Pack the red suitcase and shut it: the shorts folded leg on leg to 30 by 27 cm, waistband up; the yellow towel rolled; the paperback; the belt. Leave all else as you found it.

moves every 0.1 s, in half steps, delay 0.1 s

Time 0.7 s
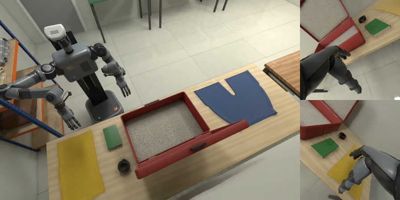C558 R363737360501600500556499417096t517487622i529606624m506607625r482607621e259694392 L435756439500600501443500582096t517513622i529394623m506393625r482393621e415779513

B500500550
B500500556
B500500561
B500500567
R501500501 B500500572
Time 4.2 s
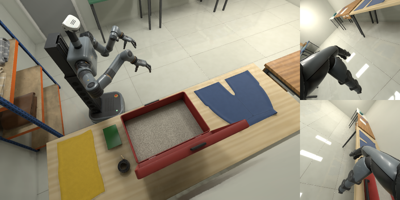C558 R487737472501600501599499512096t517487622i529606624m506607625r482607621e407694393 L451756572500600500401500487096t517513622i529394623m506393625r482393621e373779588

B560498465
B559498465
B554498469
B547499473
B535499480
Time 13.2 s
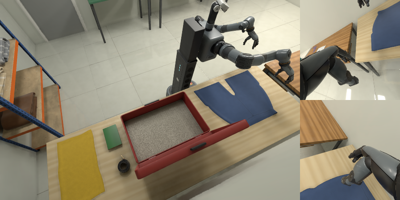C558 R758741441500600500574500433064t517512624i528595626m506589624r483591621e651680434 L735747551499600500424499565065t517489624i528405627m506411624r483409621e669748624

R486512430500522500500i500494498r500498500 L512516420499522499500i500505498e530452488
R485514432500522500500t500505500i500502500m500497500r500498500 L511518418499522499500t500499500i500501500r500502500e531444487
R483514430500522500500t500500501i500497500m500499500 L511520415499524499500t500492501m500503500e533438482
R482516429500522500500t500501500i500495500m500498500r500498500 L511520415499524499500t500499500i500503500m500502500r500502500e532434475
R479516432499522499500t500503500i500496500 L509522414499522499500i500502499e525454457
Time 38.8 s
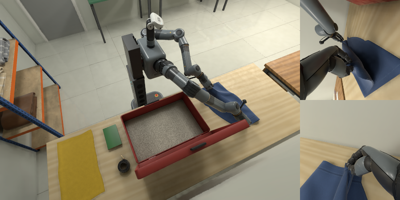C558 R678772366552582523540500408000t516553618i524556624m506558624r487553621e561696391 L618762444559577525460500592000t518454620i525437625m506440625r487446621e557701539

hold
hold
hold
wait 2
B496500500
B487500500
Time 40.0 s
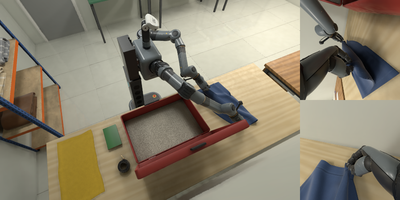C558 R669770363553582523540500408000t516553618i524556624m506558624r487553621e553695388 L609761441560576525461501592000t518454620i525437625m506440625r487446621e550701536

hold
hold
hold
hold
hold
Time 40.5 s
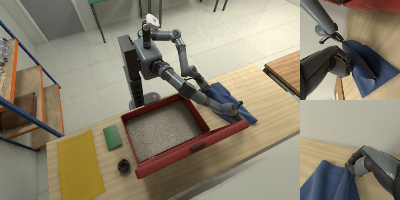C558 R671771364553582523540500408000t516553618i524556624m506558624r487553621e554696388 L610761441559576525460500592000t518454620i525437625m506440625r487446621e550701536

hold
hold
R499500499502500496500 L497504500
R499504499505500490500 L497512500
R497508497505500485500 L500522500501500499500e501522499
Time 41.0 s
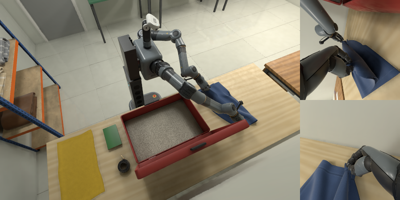C558 R671772364554581523540500408000t516553618i524556624m506558624r487553621e554696388 L610762442559577525460500592000t518454620i525437625m506440625r487446621e550702536

R499510499508500482500 L500526500e503528500
R499510501506500486500e497506497 L497522500e501520499
R500506503505498490500e486528485 L497514500
R500502500503498492500 L499510501
R500502500503498492500 L499508501
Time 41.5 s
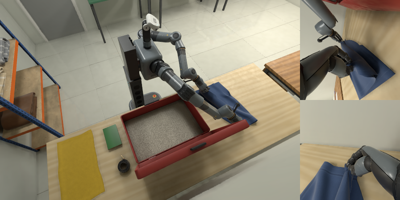C558 R671775364563573528540500408000t516553618i524556624m506558624r487553621e551701385 L610768442560576526460500592000t518454620i525437625m506440625r487446621e550707536

R501502504503498492500 L499510499501500499500
R501502501503500492500e479538484 L499510499e503518500
R500502500506500489500 L499516501
R499508499507500485500 L499522501499500499500
R501508499509500480500 L497526500500500497500e499524499
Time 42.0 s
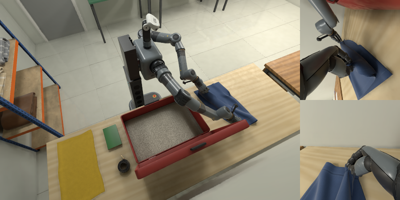C558 R671776364568567530541500409000t516553618i524556624m506558624r487553621e545712381 L610771442560575526460500592000t518454620i525437625m506440625r487446621e550711536

R499512493509500478500 L497530500e499528496
R499508493508500482500e466590496 L499526499501500499500e496528498
R497506494506500486500e474572502 L500520500e497526497
R503498500500500500500 L500498500e500496503
L500490500e501484504
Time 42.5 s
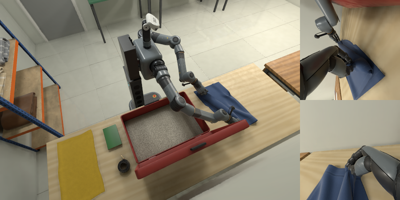C558 R671777363575558533540500408000t516553618i524556624m506558624r487553621e541722380 L610776441561575526460500592000t518454620i525437625m506440625r487446621e550716535

Le501490499
hold
R500498503
hold
hold
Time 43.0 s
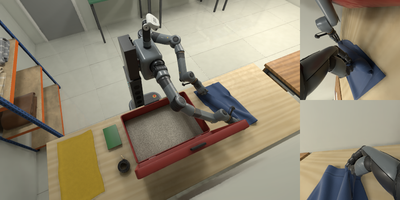C558 R671777363575558533540500408000t516553618i524556624m506558624r487553621e541722380 L610776441561575526460500592000t518454620i525437625m506440625r487446621e550714535

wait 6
Rt504515492i499485494m500491496 Lt502479489m500509496
Rt503505498i499491497m500494498r500502500 L499500501499500501500t502481490i498520492
R500498500499500501500t501489503i500499499m500499499r500505500e500498500 Lt501488494i499516494m500507497r500499500
R500498500498500504500t501483505i500503501m500501500r499506500e503492500 L499500501t499502501i499508498m500502499r500495500
R499496501498500504500t502478505i501507501m500505501r499508500e504492499 Lt499513503i500501499m500499500r499492500
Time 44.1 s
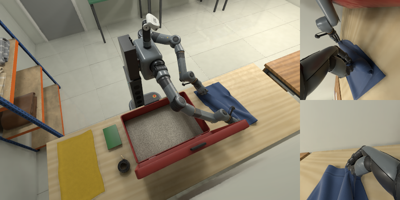C558 R671776363574559533540500409000t515549619i524555624m506557624r487556620e541721380 L610776441561575526460500592000t518454620i525438625m506440625r487445621e550714536

R497496500498500504500t501486504i500504501m500503501r500504500e504490499 L497500503t499514503r499494500
R499496499497500506500t500490501i501506500m500506500r499506500e503490500 L497500503499500501500t499517502i500496500m500495500r499493500
Rt500499500i500502500m500501500r500501500 Lt499507501i500498500m500498500r500498500
R500498503498502504500t500495500i501506500m500506500r499506500 L499500501t500506500i501494500m500494500r499494500
R499498501498502504500t500499500i500501500m500501500r500501500 L499500501501498501500t500501500i500498500m500498500r500498500
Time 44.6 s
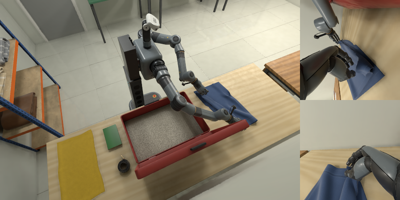C558 R671776363572562532540500409016t517530624i525563625m506563625r486563620e542719380 L609776442560576525460501592019t517472624i525437624m506436624r486436621e550714536

R499496501498500504500t500494500i501506500m500506500r499507500e503490500 L499500501t500505500i501494500m500494500r499494500
R499498501498500504500t500499500i500501500m500501500r500501500e500498500 L499500501499500501500t500502500i500498500m500498500r500498500
R500498500498500504500t500494500i501506500m500506500r499506500e501494501 Lt500506500i501493500m500493500r499494500
R500498500497500506500t500499500i500501500m500501500r500501500e504490502 L499500501t500502500i500498500m500498500r500498500
R500496500t500494500i501506500m500506500r499506500e506492500 L497502503t500507500i501494500m500493500r499493500
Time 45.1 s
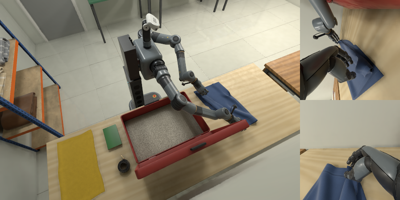C558 R671775363569565530540500408028t517525624i526569625m506569625r485570621e543717380 L609776442559576526460501592031t517477624i526429624m506429625r485429621e550714536

R499498501498500504500t500499500i500501500m500501500r500501500e500498500 Lt500502500i500499500m500499500r500498500
R499496501498500504500t500494500i501506500m500506500r499506500 L499500501500500503500t500506500i501495500m500495500r500495500
Rt500494500i501506500m500506500r500505500 Lr500497500
L500500500500500500500
hold
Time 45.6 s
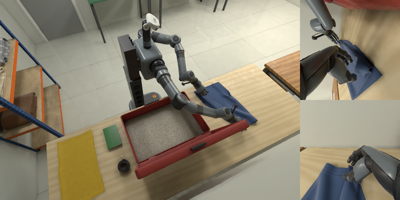C558 R671775363568568530540500408042t517518624i526576625m506576625r485576621e543716380 L608776442558577525460500592043t517483624i526424625m506423625r485423621e550714537

Lm500499500
hold
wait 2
R501490504496500507500 L500490500498500504500
R500480506493500515500 L501478501497500508500
R497468508489500524500 L504466504494500511500e504470510
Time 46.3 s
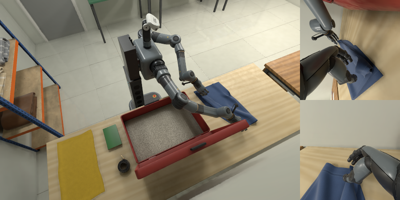C558 R671772364562573527540500408045t517516624i526578625m506578625r485577621e544711381 L609774442555580524460500592045t517484624i526423625m506422625r485423621e550713537

R493462513486500529500e510462507 L506460506493500515500e503450509
R492458518486500532500e514462512 L508460506492500518500e501442504
R492464527485500534500e518470513 L511462503492500518500e497444503
R493460534485500534500 L515462505491500517500e497450497
R490466545485500534500 L518462505491500517500e494452497
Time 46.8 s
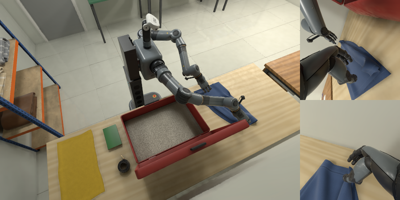C558 R669764369541589518540500408045t517516624i526578625m506578625r485577621e549703384 L611765443544588519460500592045t517484624i526423625m506422625r485423621e550700539

R493466554485500534500 L522466506493500515500
R493468559486500532500 L524470505493500515500
R494474552489500527500 L522476506494500514500
R496482540492500518500 L517484503495500510500
R498492521495500510500 L507492502
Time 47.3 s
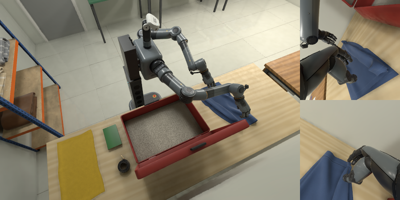C558 R666757382517598508540500408045t517516624i526578625m506578625r485577621e556707387 L616758444532594513460500592045t517484624i526423625m506422625r485423621e550696538

hold
hold
hold
L498494518500496503500
L493488537497492506500i500499500r500499500
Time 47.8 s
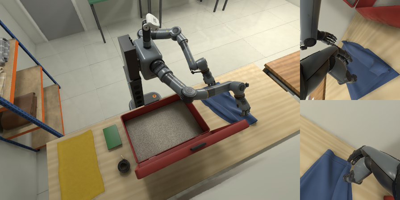C558 R666757383516599507540500408045t517516624i526578625m506578625r485577621e557708388 L616757447530594514458500591045t517484624i526423625m506422625r485423621e550696539

R499498501 L489480558494490508500e501476562
L484476573491486511500t500501500i500499500m500499500r500499500e498470576
L482474580493484513500
L481474582493484513500i500499500r500499500
L481476582491484514500
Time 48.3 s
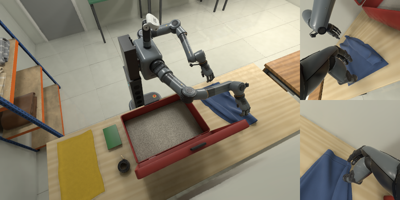C558 R666756383516599507540500408045t517516624i526578625m506578625r485577621e557708388 L612751464521597510448502585046t517485624i526422624m506421625r485422621e549690559

L481478582491484514500t500501500i500499500m500499500r500499500
L479480580493484513500e475482573
L478480579494484514500i500499500r500499500
L478482579494484514500
L477484580493484513500t500501500m500499500r500499500
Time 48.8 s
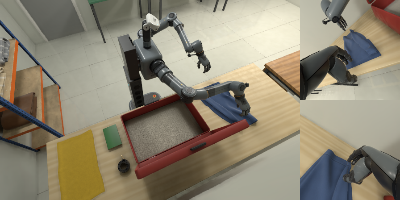C558 R666756383516599507540500408045t517516624i526578625m506578625r485577621e557708388 L606746485508600505436501576048t516486624i526421624m506421625r484420621e542686580

L475486581491484514500
L474488580493484513500i500499500r500499500e456492564
L472490578497484508500e452488560
L471492577498484504500t500501500m500499500e449490557
L471492577500484503500e445492555
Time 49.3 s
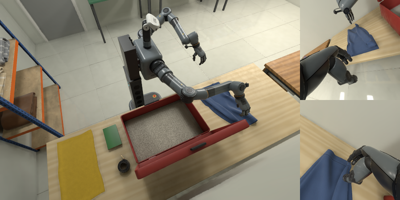C558 R666756383516599507540500408045t517516624i526578625m506578625r485577621e557708388 L598743506500600500425500566050t516486624i527420624m506420625r484420621e530685597

L470492578501484501500i500499500r500499500e442494552
L470494578501482501500e439496549
L471494577500482500500t501501500i500499500m500499500r500499500e435494545
L468494577501484501500e431492541
L468494577501484501500t500501500i500499500r500499500
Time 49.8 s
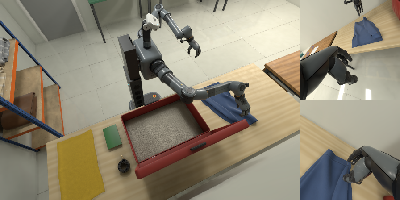C558 R666756383516599507540500408045t517516624i526578625m506578625r485577621e557708388 L589741529500600500415500552052t517487624i527419624m506418625r484419621e513683611

L468496577501484501500t500501500
L465496577500484500500t500501500i500499500m500499500
L465496577500484500500t500501500
L465496577501482501500t500501500i500499500r500499500
L465496577501482501500t500501500
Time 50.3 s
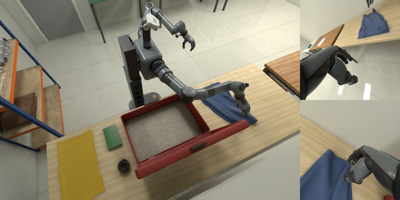C558 R666756383516599507540500408045t517516624i526578625m506578625r485577621e557708388 L581740548500600500408500539054t517488624i527418624m506418625r484418621e492684618

L466498571501484501500
L476500547e453526511
L487500527500496500500e481554515
L494500520500496500500e493562515
L494500517500496500500e494554511
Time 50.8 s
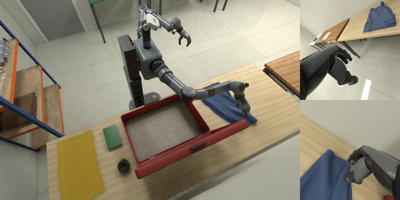C558 R666756383516599507540500408045t517516624i526578625m506578625r485577621e557708388 L575740560500600500405500531055t517489624i527418624m506417625r484417621e479693622

L494500514500496500500e496540507
L494500508
hold
hold
hold
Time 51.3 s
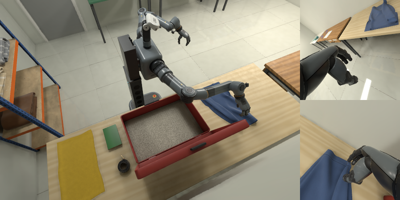C558 R666756383516599507540500408045t517516624i526578625m506578625r485577621e557708388 L574740562500600500404500529055t517489624i527418624m506417625r484417621e478698623

hold
R497500500 L500498500 B501500500
R496500498 B502500500
R493500498 B504500500
R492500497 B505500500
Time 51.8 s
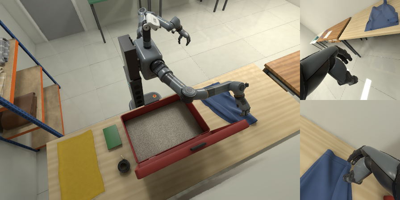C558 R666756383516598507540500408045t517516624i526578625m506578625r485577621e557707388 L575740562500600500404500529055t517489624i527418624m506417625r484417621e479698623

R487500495 B506500500
R486500494 B507500500
R483500494 B508500500
R482500492 B510500500
R480500494 B511500500
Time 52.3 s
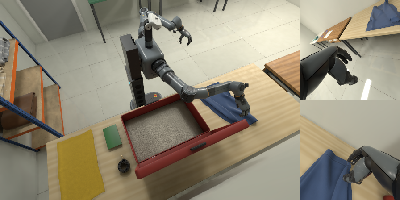C558 R665756382516598507540500408045t517516624i526578625m506578625r485577621e557703387 L579740564500600500404500529055t517489624i527418624m506417625r484417621e483698625

R479500492 B511500500
R476500492 B512500501
R473498489 B513500500
R473500489 B514500500
R472502491 B515500500
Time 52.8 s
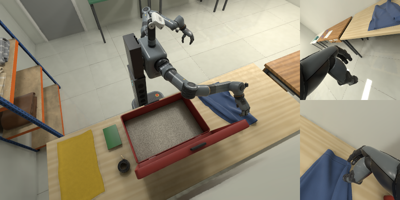C558 R666756383516598507540500408045t517516624i526578625m506578625r485577621e557693389 L586740566500600500404500529055t517489624i527418624m506417625r484417621e489698627

R471502489 B516500500
R469500488 B516500500
R466500488 B516500500
R466500488 B516500500
R466500488 B517500500
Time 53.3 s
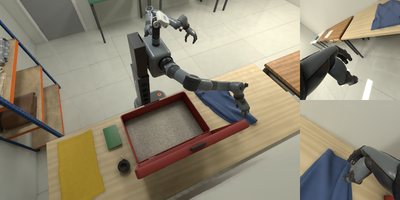C558 R665756383516598507540500408045t517516624i526578625m506578625r485577621e560681395 L593740569500600500404500529055t517489624i527418624m506417625r484417621e497698630

R468500486 B517500500
R468500486 B517500501
R466500488 B517500501
R466500488 B517500500
R468500486 B517500500
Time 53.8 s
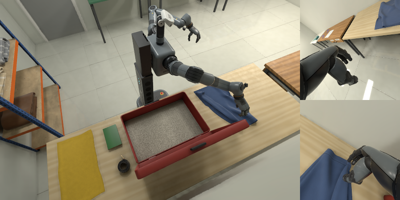C558 R665756383517598507540500409045t517516624i526578625m506578625r485577621e563671403 L602740572500600500404500529055t517489624i527418624m506417625r484417621e506698634

R469500488 B517500500
R469500488 B516500500
R469500488 B516500500
R469500488 B515500500
R473500489 B514500500
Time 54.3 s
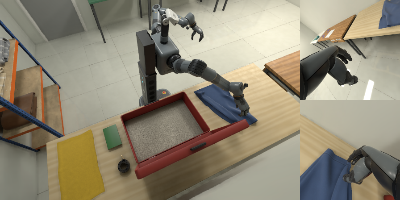C558 R665756383516598507541500409045t517516624i526578625m506578625r485577621e567665409 L610740576500600500404500529055t517489624i527418624m506417625r484417621e514698637

R475500491 B514500500
R475498491 B513500500
R476500492 B512500500
R478498491 B511500500
R479500492 B510500500
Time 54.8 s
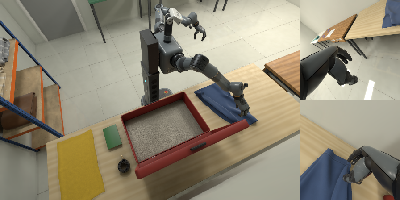C558 R665756383516598507541500409045t517516624i526578625m506578625r485577621e569661414 L617740578500600500404500529055t517489624i527418624m506417625r484417621e520698639

R483500494 B509500500
R485500493 B508500500
R487500495 B507500500
R489500497 B506500500
R492500497 B505500500
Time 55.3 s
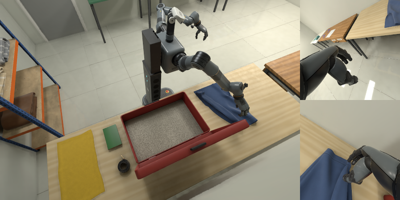C558 R665756383516598507541500409045t517516624i526578625m506578625r485577621e571660417 L620740580500600500404500529055t517489624i527418624m506417625r484417621e524698641

R494500497
R496500498 B502500500
R499498499
R506498500
R510500505 B499500499
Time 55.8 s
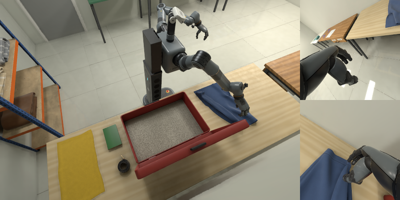C558 R666756383516598507541500409045t517516624i526578625m506578625r485577621e572659418 L621740580500600500404500529055t517489624i527418624m506417625r484417621e525698641

L501500499 B499500497
R501500501 L502500496 B500500495
R503500503 L503500494500502500500 B500500493
R507500507 L504500496 B500500493
R508500509499498501500 L504500496 B500500492
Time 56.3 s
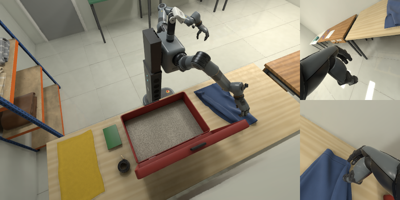C558 R665756382516598507539500408045t517516624i526578625m506578625r485577621e571660416 L623740577500600500405500532055t517489624i527418624m506417625r484417621e528699641

R510500513500496500500 B500500491
R512500516500496500500 L502500496500502500500 B500500489
R515500516 L502500496 B500500489
R518500519500496500500 L502500496 B500500488
R521500522500494500500 L503500497 B500500487
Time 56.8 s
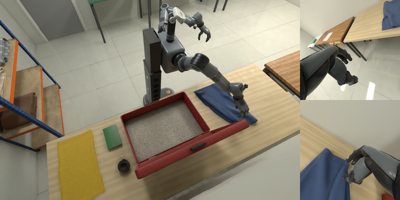C558 R664756380516599506539500408045t517516624i526578625m506578625r485577621e569661414 L626740572500600500407500536055t517489624i527418624m506417625r484417621e535699641

R521500525500494500500 L502500496 B500500485
R523500525500496500500 L502500496500502500500 B500500485
R525500526500494500500 B500500484
R528500529500494500500 L501500499 B500500483
R527500532500494500500 L503500497 B500500482
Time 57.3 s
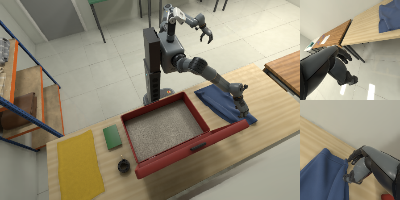C558 R663756379516599506538500407045t517516624i526578625m506578625r485577621e566664409 L630740566500600500409500542055t517489624i527418624m506417625r484417621e543700640

R529500533500494500500 L502500496 B500500481
R532500533500492500500 L500500497500502500500 B500500481
R533498535500492500500 L500500497 B500500480
R534498536500492500500 B500500479
R534500539501492499500 L503498497 B500500478
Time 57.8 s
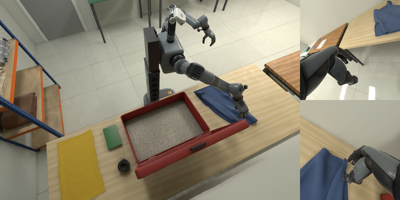C558 R662756378516599506537499407045t517516624i526578625m506578625r485577621e562670402 L634740557500600500413500550055t517489624i527418624m506417625r484417621e554700638

R536500541501492499500 B500500478
R539500541500490500500 L500500497 B500500477
R540500542500490500500 B500500477
R541500544500490500500 L500500497 B500500476
R541498544500490500500 L501500499500502500500 B500500476
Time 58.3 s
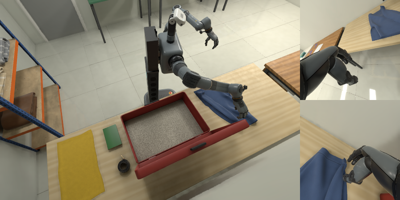C558 R661756378516599506537500407045t517516624i526578625m506578625r485577621e557679393 L638740547500600500418500557055t517489624i527418624m506417625r484417621e566701635

R541498544499492499500 L501500499 B500500475
R541498544500492497500 B500500475
R544498546501490499500 B500500475
R545498545500490500500 B500500475
R545500548500490500500 B500500475
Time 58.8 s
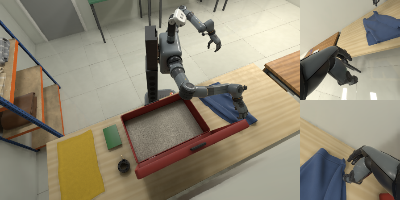C558 R660756377516599506536500407045t517516624i526578625m506578625r485577621e553698384 L641740535500600500425500566055t517489624i527418624m506417625r484417621e577701630

R545500548500490500500 B500500475
R545500548500490500500 L500500500 B500500475
R545500548500490497500 B500500475
R544500549501490499500 B500500474
R544500546500490500500 L499500499 B500500474
